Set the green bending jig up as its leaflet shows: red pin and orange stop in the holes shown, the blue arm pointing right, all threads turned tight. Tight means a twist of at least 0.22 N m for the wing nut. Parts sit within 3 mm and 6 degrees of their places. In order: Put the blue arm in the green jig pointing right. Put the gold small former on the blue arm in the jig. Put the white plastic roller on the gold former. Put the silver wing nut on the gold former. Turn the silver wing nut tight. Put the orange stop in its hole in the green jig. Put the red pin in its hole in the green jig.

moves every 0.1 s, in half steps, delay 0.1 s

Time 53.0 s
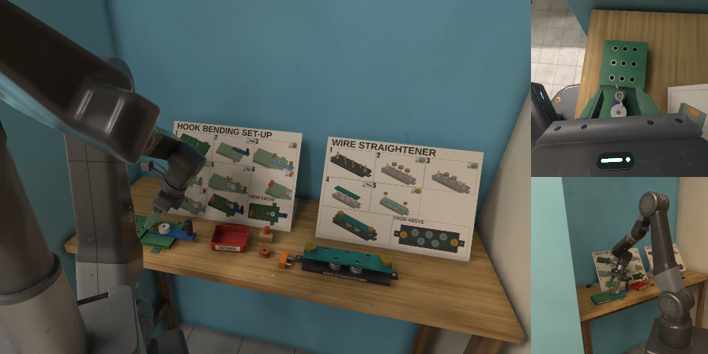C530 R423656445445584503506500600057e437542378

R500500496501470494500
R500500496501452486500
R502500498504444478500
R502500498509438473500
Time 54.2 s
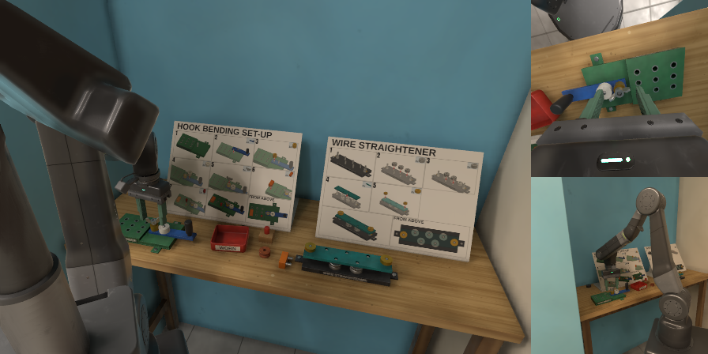C530 R425657445499600497404500529057e428541375

R500500498506448499500
R500500498500464500460
R500500500500484500460
R500500500500496500460
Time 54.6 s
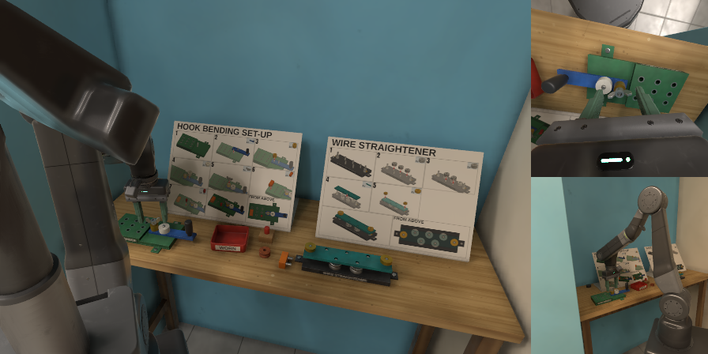C530 R425657445500600500400500495051e428540373

R500498498500500500460
R500498498500500502490
R500498498500500502490
R500498498500502500490
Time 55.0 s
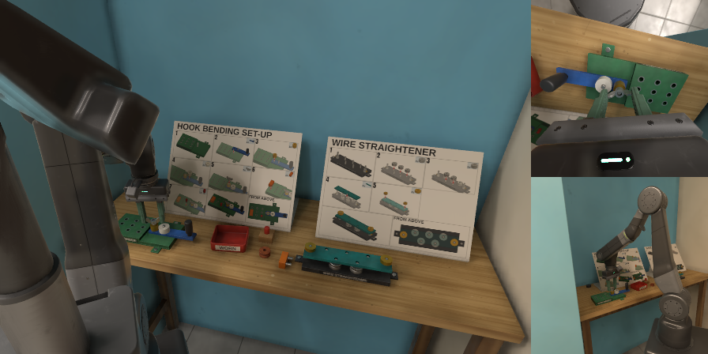C530 R425657445500600500400500495041e428540373

hold
R500498498500500500500
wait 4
R500498498500546500500
R500498498500592500500
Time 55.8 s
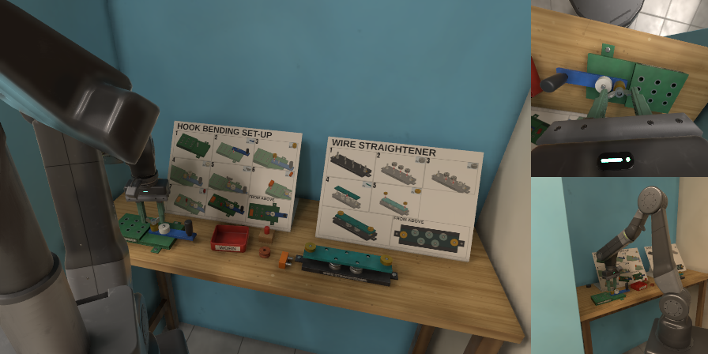C530 R425657445500600500400500500041e428540373

R500498498500608500500
R500498498500610500500
R500498498500610500500
R500498498500610500500
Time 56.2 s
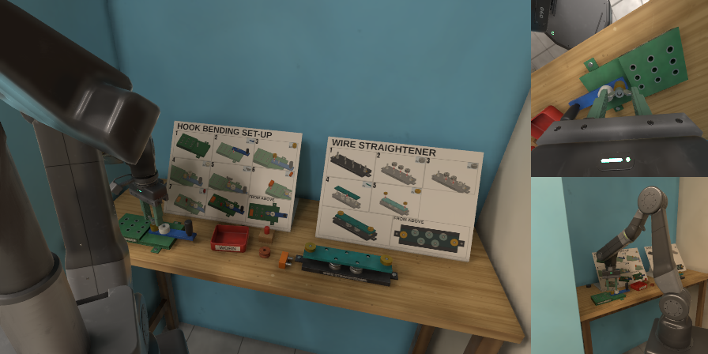C530 R425657445501600500432500573041e428540373

R498498498500610500500
R498498500500610500500
R498498500500610500500
R498498500500610502500
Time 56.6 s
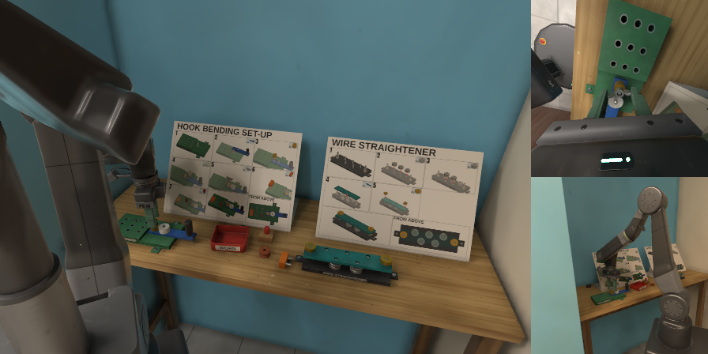C530 R425657445501600500509500600041e428541373

R498498500500608502500
R498498500500608500500
R498498502500610500500
R498498502500610500500
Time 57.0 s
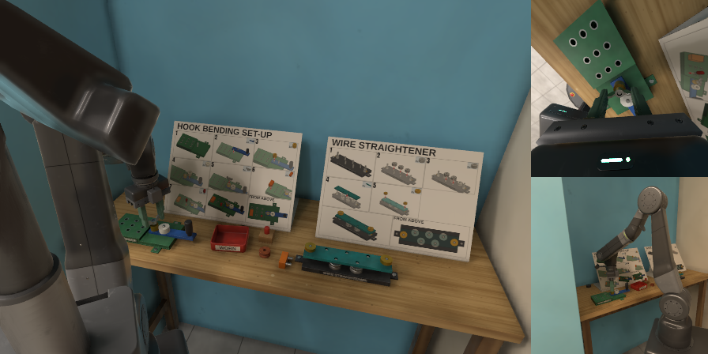C530 R425657445501600499580500560041e428541373

R498498502502610500500
R498498502502610500500
R500498502502610500500
R500498502500610500500
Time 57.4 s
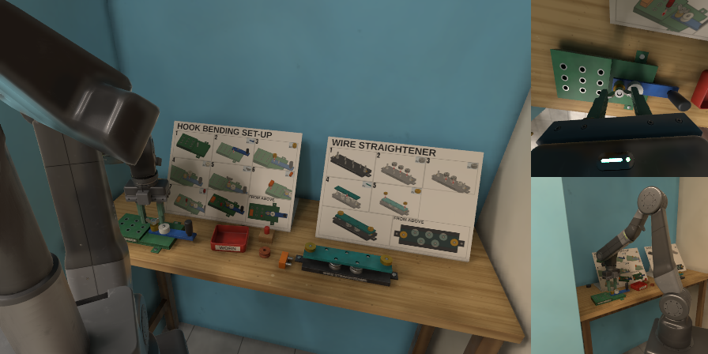C530 R425657445500600499598500480041e428541373

R500498502500610500500
R500498502502610500500
R502498502502610500500
R502498502500608500500
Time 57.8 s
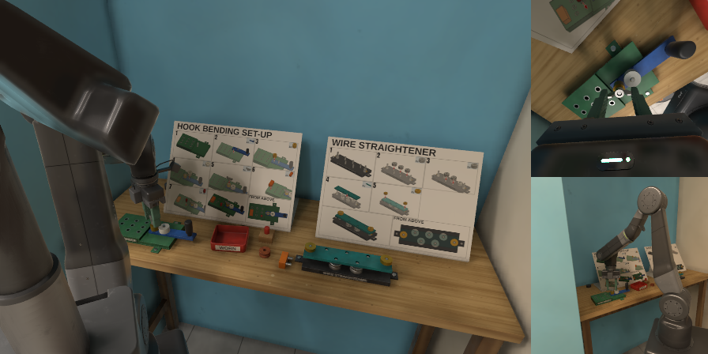C530 R424657445499600500551500414041e428541373

R502498502500608500500
R502498502500610498500
R502498500500610498500
R502498500500610500500
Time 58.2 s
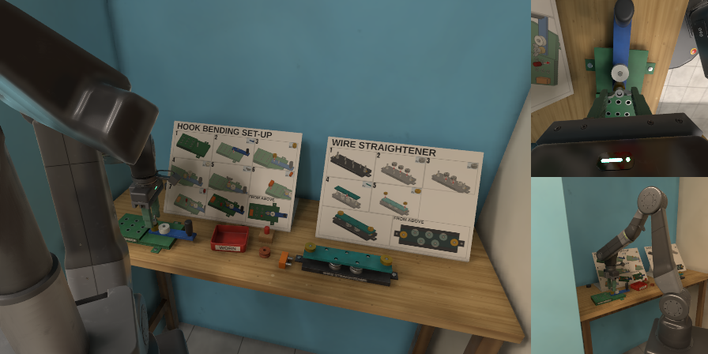C530 R424657445499600500480500402041e428541373

R502498500500610500500
R502498500500602500511
R502498500500564500500
hold
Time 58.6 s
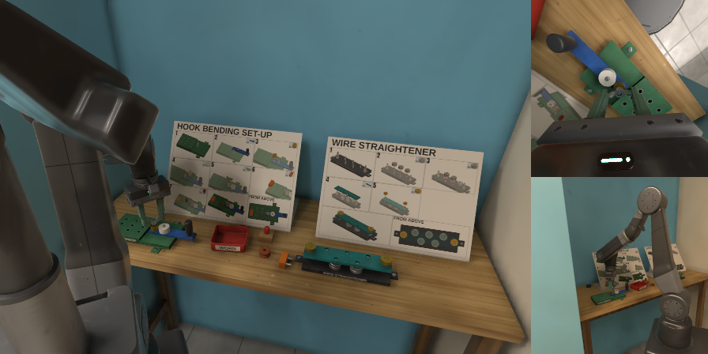C530 R424657445500600500412500452041e428541373

hold
hold
hold
R500500498500492500500
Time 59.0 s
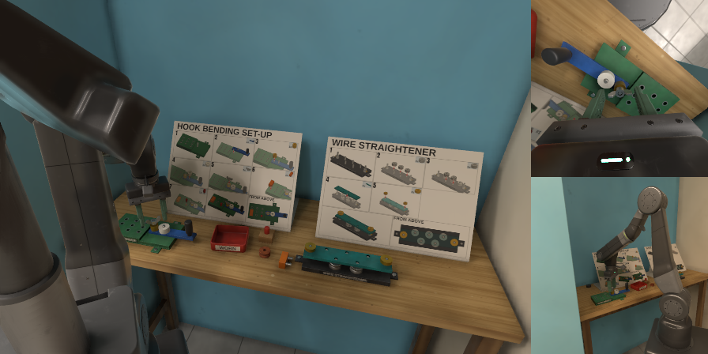C530 R425657445500600500410500456052e428541373

R500500498500450500500
R500500498500406500500
R500498498500386500500
R500498498500384500500
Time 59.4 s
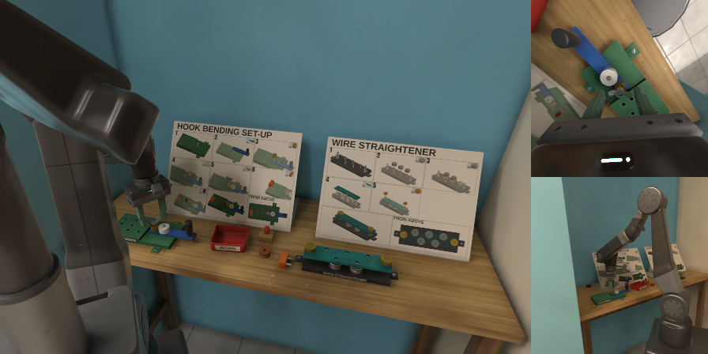C530 R425657445500600500441500419052e428541373

R500500498500382500500
R500500500500382500500
R500498500500384500500
R500498498500384500500
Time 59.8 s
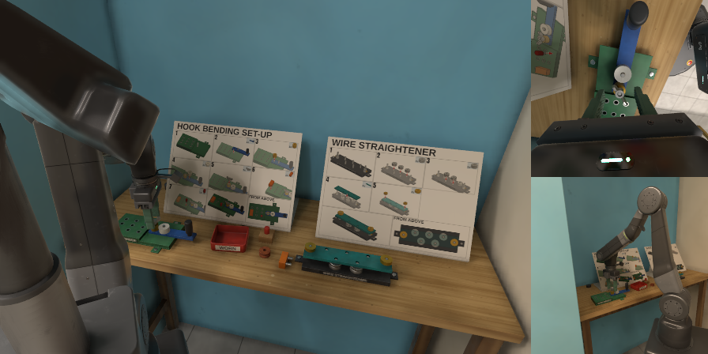C530 R425657445500600500527500404052e428541373

R500500498500382500500
R500500498500382500500
R500500498500382500500
R500498498500382500500
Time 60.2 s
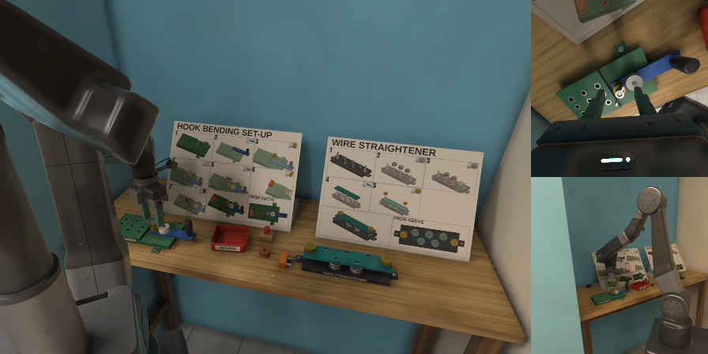C530 R425657445500600500592500461052e428541373

R500498500500384500500
R500498500500392500460
R500500498500432500460
R500500498500476500460
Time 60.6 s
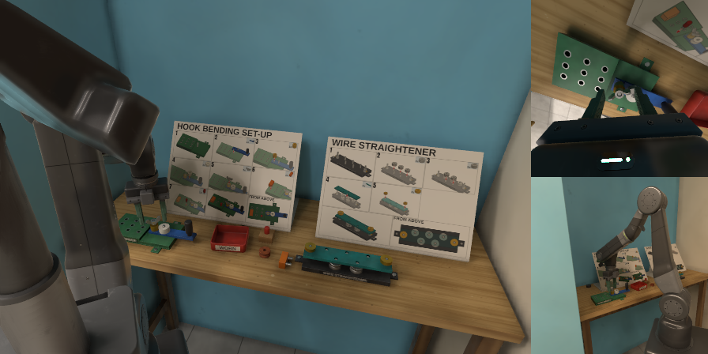C530 R425657445500600500591500541052e428541373

hold
R500498500500500500460
R500498500500500500490
R500498500500500500490
R500498500500500500490
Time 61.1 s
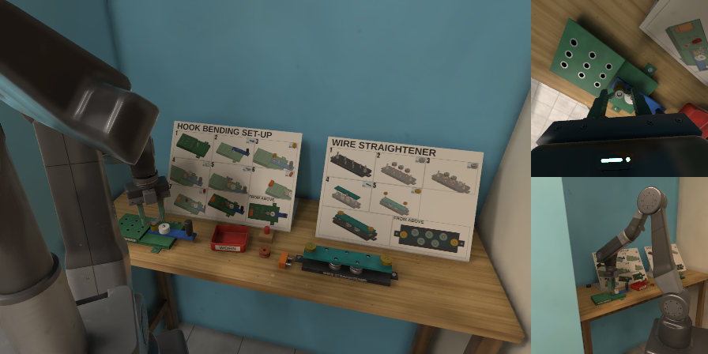C530 R425657445500600499589500545041e428541373

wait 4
R500498500500550500500
R500500500500600500500
R500500500500616500500
R500500500500618500500
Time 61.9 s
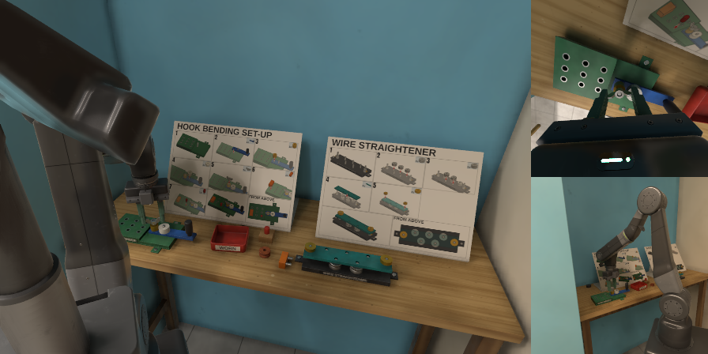C530 R425657445500600499600500509041e428541373

R500500500502618500500
R500500500502618500500
R500500500500618500500
R500500500500618500500
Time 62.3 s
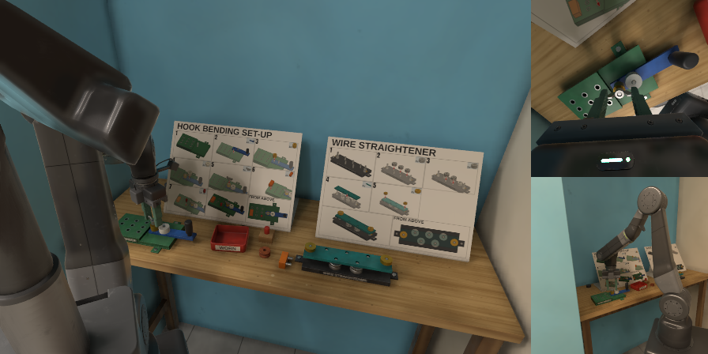C530 R425657445500600500561500421041e428541373

R500500500500618500500
R500500500500618500500
R500500500500618500500
R500500500500616500500
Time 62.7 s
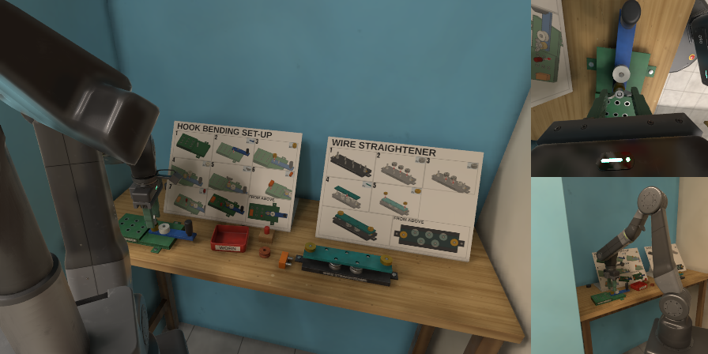C530 R425658445500600500486500401041e428541373

R500500500500616500500
R500500500500610500511
R500498502500568500500
R500498502500524500500
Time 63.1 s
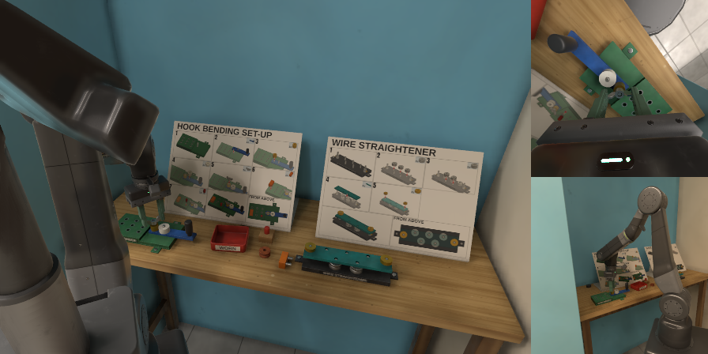C530 R425658445500600500412500452041e428541373

hold
hold
R500500498
R500500498500490500500
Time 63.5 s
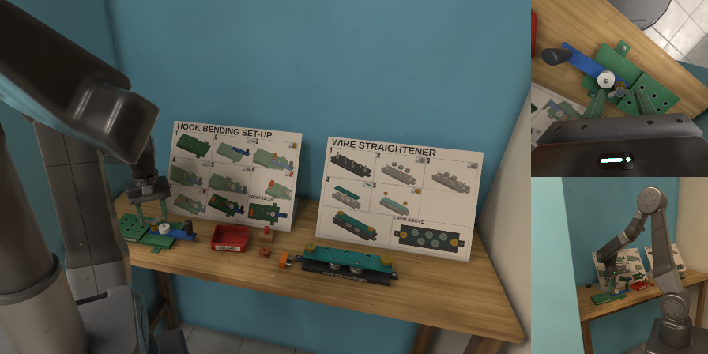C530 R425657445500600500410500456052e428541373

R500500498500450500500
R500500498500406500500
R500500498500386500500
R500498498500382500500
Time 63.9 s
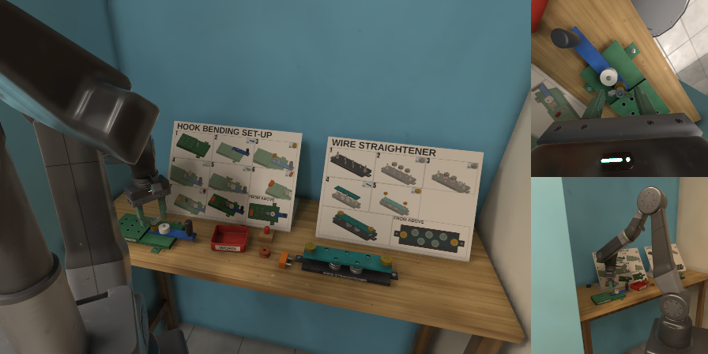C530 R425658445500600500441500419052e428541373

R500498498500382500500
R500500498500384502500
R500500500500384502500
R500498500500382500500
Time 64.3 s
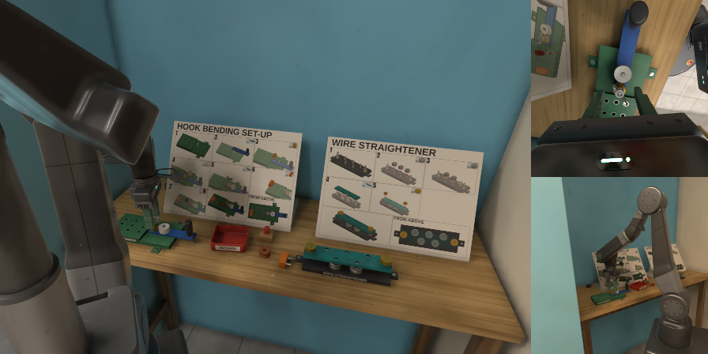C530 R425658445499600500526500404052e428541373

R500498498500382500500
R500500498500382500500
R500500498500382500500
R500500498500384500500
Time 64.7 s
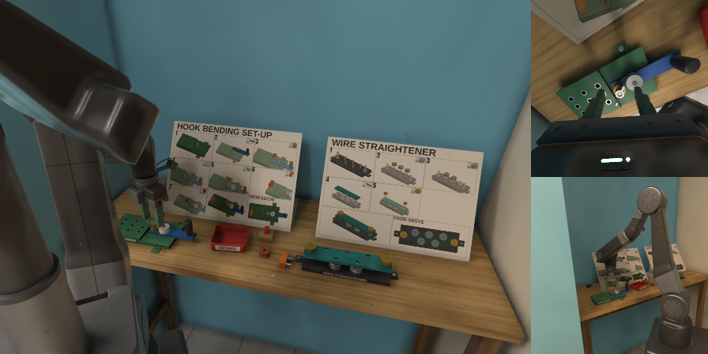C530 R425658445500600499587500451052e428541373

R500498500500384500500
R500498500500390500460
R500500498500432500460
R500500498500478500460
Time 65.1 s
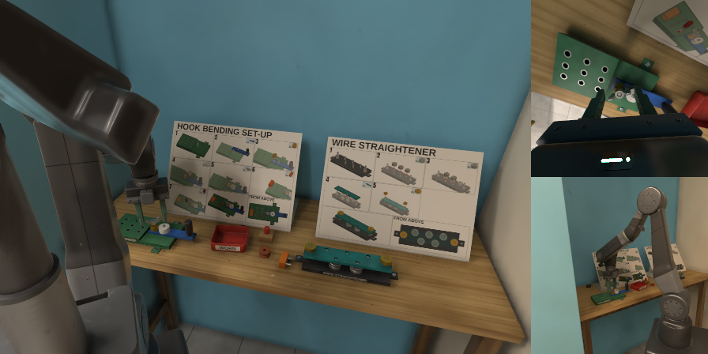C530 R425657445500600499591500541052e428541374

hold
hold
hold
hold
hold
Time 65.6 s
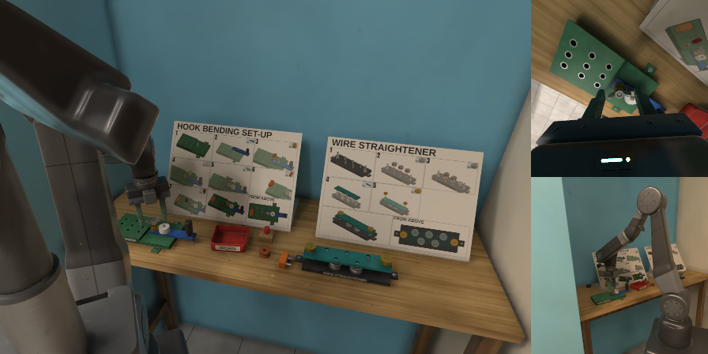C530 R425658445500600499590500544050e428541374

R502498498502500500460
R502498498502500500490
R502498498500508500490
R502500498500550500490
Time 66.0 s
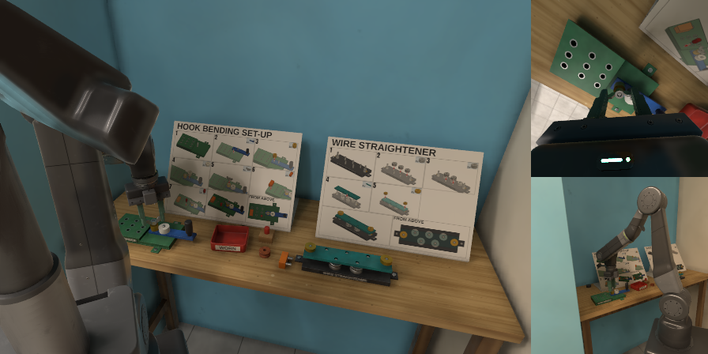C530 R425658445500600500590500543041e428541373

R500500498500594500500
R500500498500614500500
R500500498500616500500
R500500498500616500500
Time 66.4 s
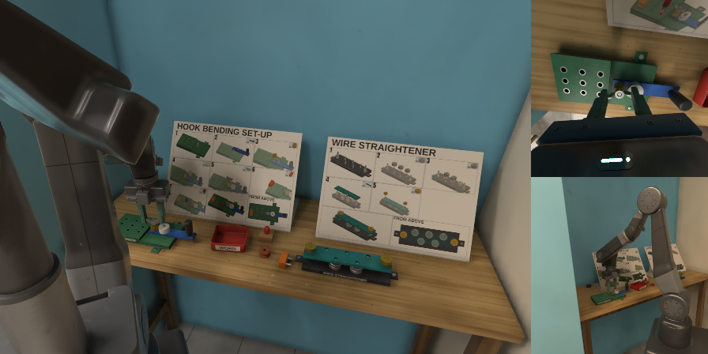C530 R425658445500600500597500475041e428541373

R500500498500618500500
R500500498500618500500
R498500498500618500500
R498500500500618502500
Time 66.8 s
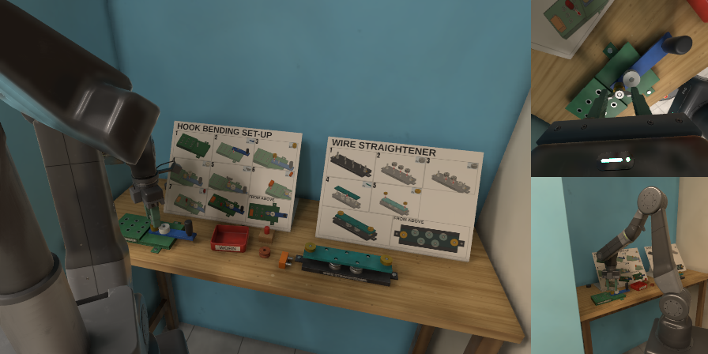C530 R425658445500600500541500409041e428541373

R498500500500616502500
R498500500500616500500
R498500500500618500500
R498500500500618500500
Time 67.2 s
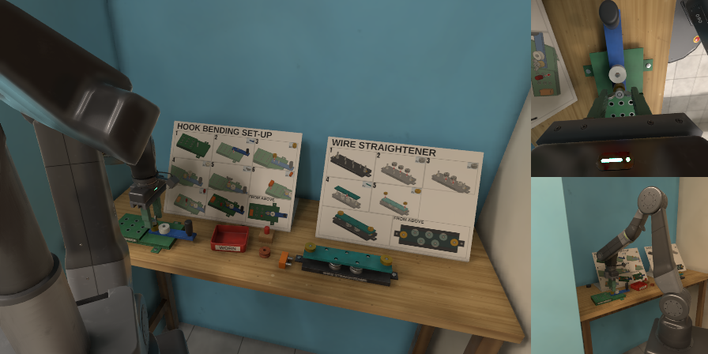C530 R425658445500600500455500411041e428541373

R498500502500610500511
R498498502500568500500
hold
R498498502502502502500
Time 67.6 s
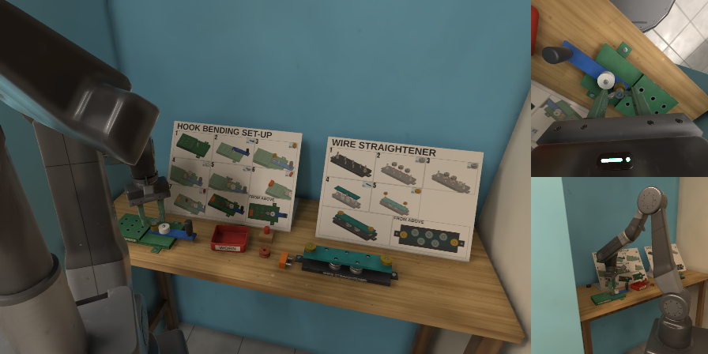C530 R425658445500600500410500455041e428541373

hold
R502500498500500500500
hold
R500500500
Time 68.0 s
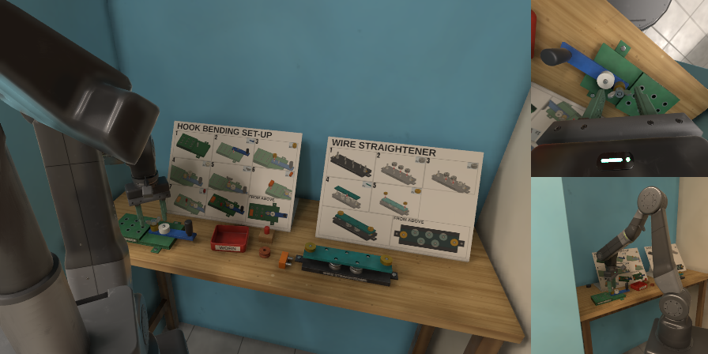C530 R425658445500600500410500456052e428541373

hold
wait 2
R500498498500450500500
R500498498500400500500
R500500498500384500500
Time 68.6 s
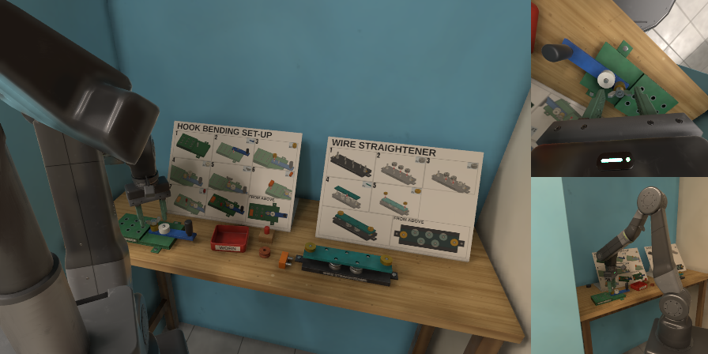C530 R425658445500600500425500434052e428541373

R500500498500384500500
R500500500500382500500
R500498500500382500500
R500498498500384502500
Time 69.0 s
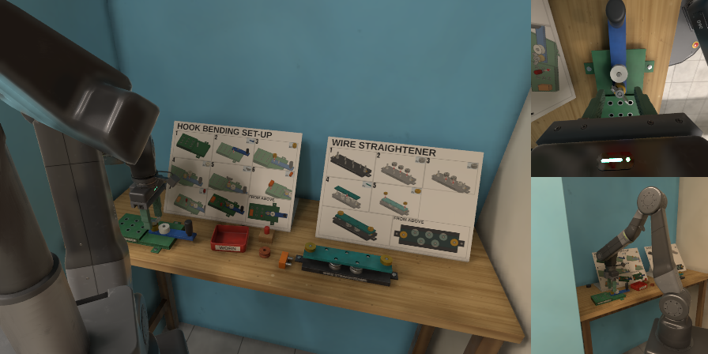C530 R425658445500600500494500400052e428541373

R500498498500384502500
R500500498500382500500
R500500500500382500500
R500500500500382500500
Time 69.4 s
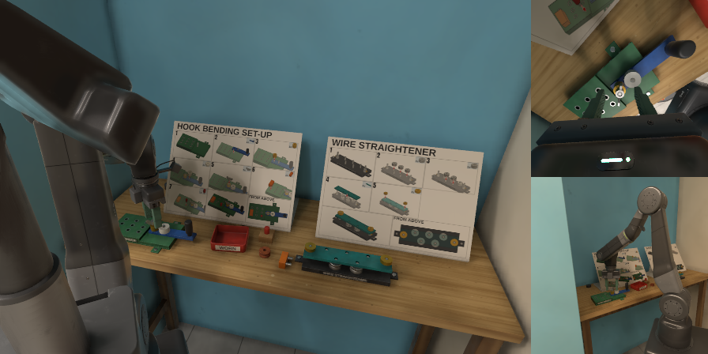C530 R425658445500600500581500441052e428541374

R502498498500382500500
R500498498500384500500
R500500498502392500460
R500500498502432500460
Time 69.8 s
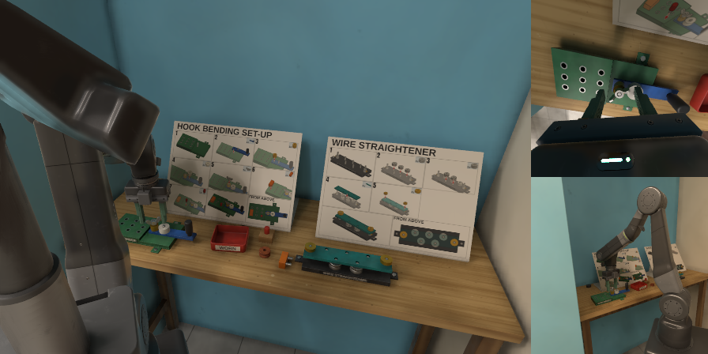C530 R425658445500600499597500526052e428541373

R500498498500476500460
hold
R500500500500500500490
R500500500500500500490
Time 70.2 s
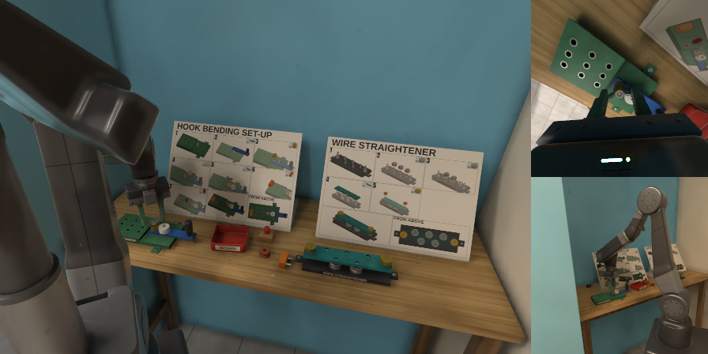C530 R425658445500600500589500545041e428541373

R500500500500508500490
R500500500500550500500
R500500500500596500500
R500500500500614500500
R500500500500616500500
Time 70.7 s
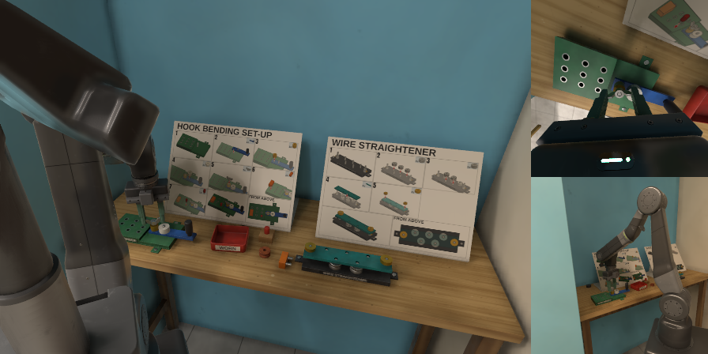C530 R425658445500600499600500498041e428541373

R500500500500618500500
R500500500500618500500
R500500500500618500500
R500500500500618500500
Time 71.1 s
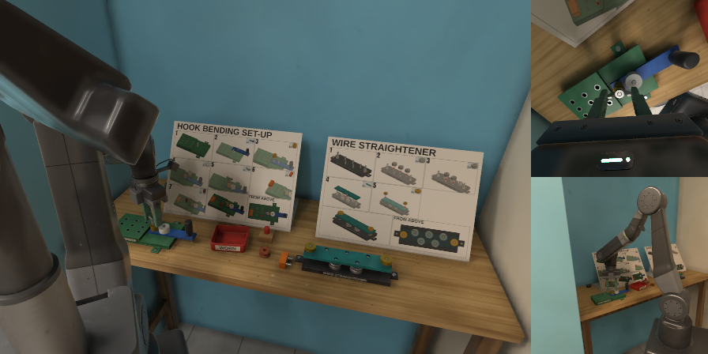C530 R425658445500600500569500428041e428541373

R500500500500616500500
R500500500500616500500
R500500500500618500500
R500500500500618500500
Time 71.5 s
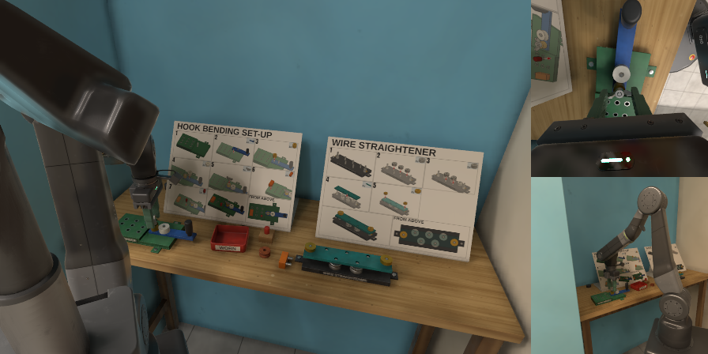C530 R425658445500600500476500403041e428541373

R500500500500618500500
R500500500500610500511
R500500500500568500500
hold
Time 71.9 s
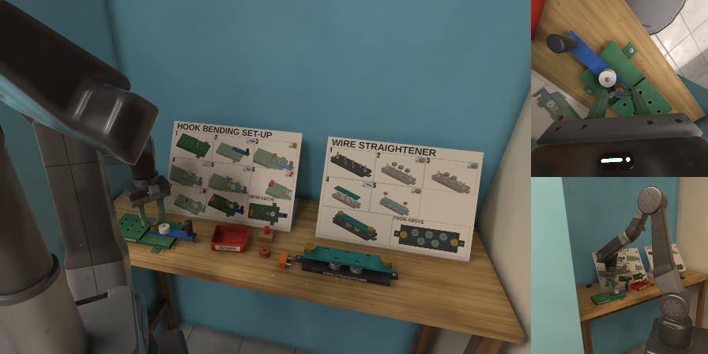C530 R425658445500600500412500452041e428541373

hold
hold
hold
R500498498500492500500
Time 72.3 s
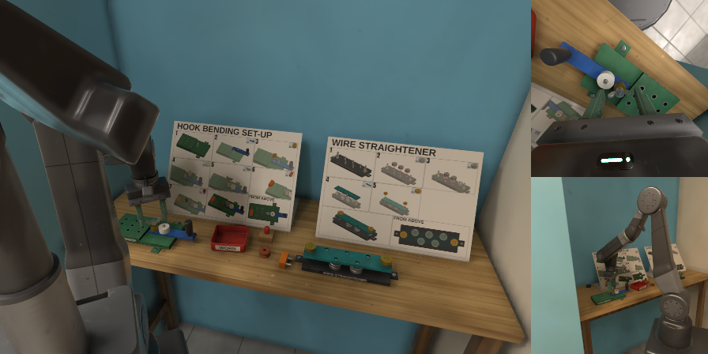C530 R425658445500600500410500455052e428541373

R500498498500450500500
R500500500500406500500
R500500500500386500500
R500500498500384500500
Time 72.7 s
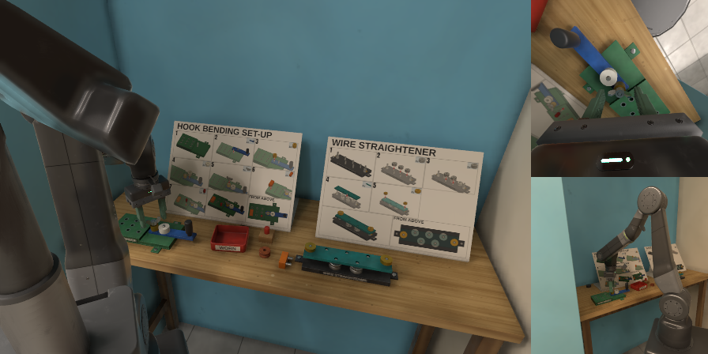C530 R425658445500600500441500419052e428541373

R500498498500384500500
R500498498500382500500
R500500498500382500500
R500500498500382500500
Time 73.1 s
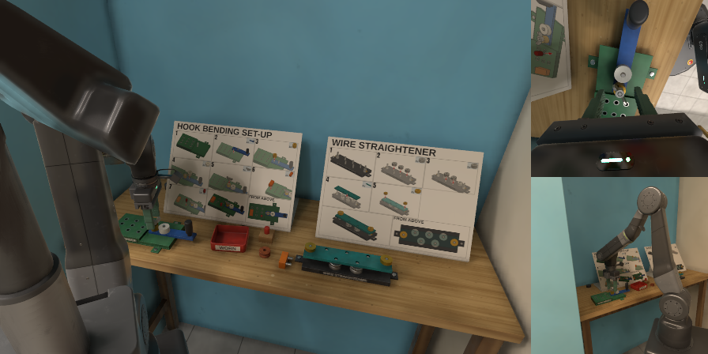C530 R425658445500600500527500404052e428541373

R500498500500382500500
R500498500500384500500
R500500498500384500500
R500500498500382500500
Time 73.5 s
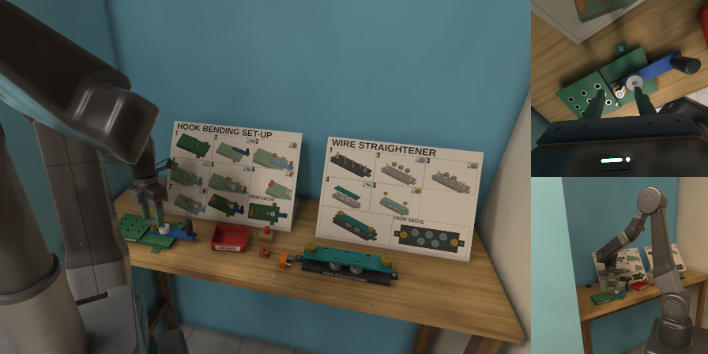C530 R425658445500600500592500461052e428541373

R500500500500382500500
R500498500500392500460
R500498498500434500460
R500498498500476500460
